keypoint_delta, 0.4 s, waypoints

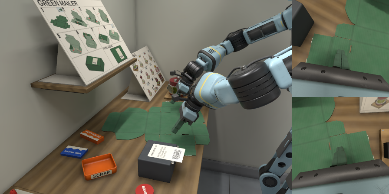R 140 486 1125, -50 86 4, 8 0 100, 0. L 114 486 822, -50 87 4, 9 0 100, 0. Base. Camera 1286, -1 38 93, 100 2 0

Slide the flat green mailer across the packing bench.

R488534501499500501499500501 L487534500501501505501501497 B500500500
